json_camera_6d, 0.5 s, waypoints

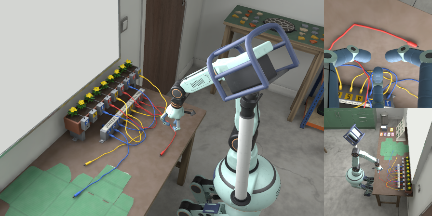R 55 95 1595, -12 73 67, -61 48 -63, 27, tips 0 -21 133, 19 11 133, -18 11 132. Base. Camera 1228, 8 -75 -65
{"arm": {"position": [0.055, 0.095, 1.595], "rotation": [0.782, 0.485, -0.391, -0.612, 0.480, -0.629], "gripper": 0.027, "thumb": [0.000, -0.021, 0.133], "index": [0.019, 0.011, 0.133], "middle": [-0.018, 0.011, 0.132]}, "base": [0.000, 0.000, 0.000]}

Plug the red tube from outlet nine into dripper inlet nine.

{"arm": {"position": [0.043, 0.126, 1.580], "rotation": [0.989, 0.134, 0.062, -0.041, 0.657, -0.753], "gripper": 0.026, "thumb": [0.000, -0.022, 0.133], "index": [0.019, 0.011, 0.133], "middle": [-0.018, 0.011, 0.133]}, "base": [0.000, 0.000, 0.000]}
